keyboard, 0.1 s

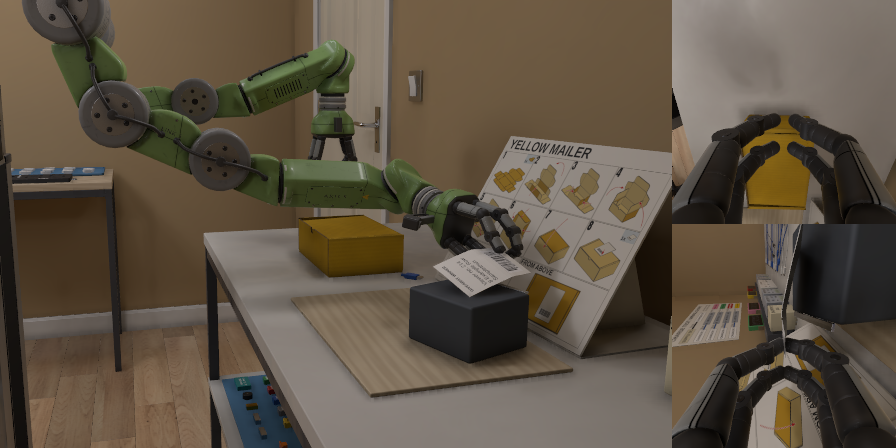R 247 223 997, 55 26 -79, -15 97 21, 0, tips 18 -5 145, 18 5 145, -18 4 145, -18 -5 146. L -8 186 1561, 0 100 0, 96 0 29, 8, tips 18 12 146, 18 -12 147, -18 -12 147, -18 12 146. Base. Camera 1123, 0 18 98, 100 0 0

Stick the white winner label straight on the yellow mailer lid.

R> d2 r9 w1 k1 q1
